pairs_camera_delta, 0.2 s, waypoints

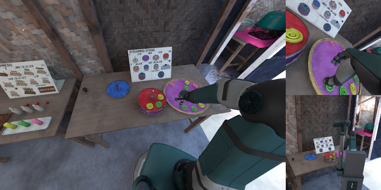R 294 44 749, 0 61 80, 22 -78 59, 53, tips 15 12 125, 21 80 125, 4 81 125. Base. Head 24 53. Camera 709, 0 -60 -80

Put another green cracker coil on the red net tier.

position x=+37 y=+24 z=+6 rotation rx=+0.0 ry=+2.9 rz=+3.8 grip=+1 thumb thumb_x=+0 thumb_y=+0 thumb_z=+0 index index_x=+0 index_y=+0 index_z=+0 middle middle_x=+0 middle_y=+0 middle_z=+0 | base forward=+0 left=+0 turn_left=+0.0
